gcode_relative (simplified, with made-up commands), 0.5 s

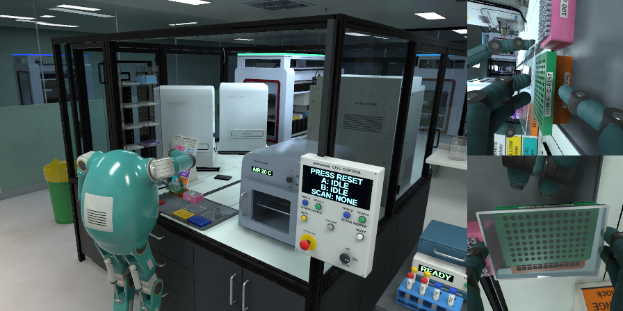R 562 23 92, 9 3 -100, 33 94 6, 124, tips 0 -72 146, 12 69 147, -12 69 147. L 486 46 74, 75 -62 -24, -24 8 -97, 30, tips 0 24 145, 12 -23 147, -12 -23 147. Base. Camera -1442 -1201 938, 90 35 -26, 37 -93 1

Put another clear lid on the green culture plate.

T1 G91 G1 X1.5 Y4.1 Z-14.1 A-0.2 B0.5 C-0.5 S108.8
T2 G91 G1 X0.0 Y0.0 Z0.0 A0.0 B0.0 C0.0 S29.8
